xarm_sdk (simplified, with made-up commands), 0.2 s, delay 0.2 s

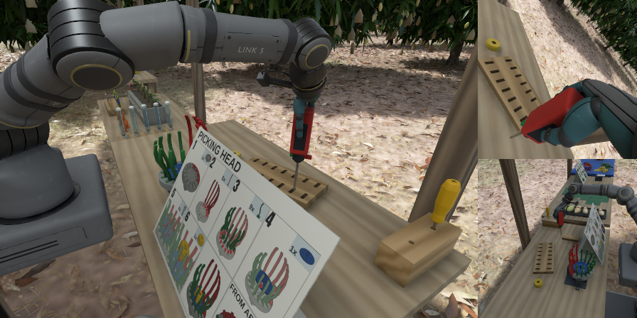R 605 -146 263, -1 3 -100, 83 55 1, 35, tips 9 14 104, 21 61 105, 5 63 105. Base. Camera 201 -566 479, 44 77 -46, 87 -50 0
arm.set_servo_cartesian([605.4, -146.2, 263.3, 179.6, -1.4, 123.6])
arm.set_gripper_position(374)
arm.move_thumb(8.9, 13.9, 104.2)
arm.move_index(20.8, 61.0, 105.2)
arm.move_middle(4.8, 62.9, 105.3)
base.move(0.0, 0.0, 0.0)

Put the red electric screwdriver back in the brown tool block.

arm.set_servo_cartesian([606.2, -146.9, 263.7, 179.6, -1.4, 123.6])
arm.set_gripper_position(214)
arm.move_thumb(14.6, 53.1, 90.0)
arm.move_index(17.8, 42.7, 100.0)
arm.move_middle(4.2, 43.4, 97.9)
base.move(78.2, -70.6, 0.0)
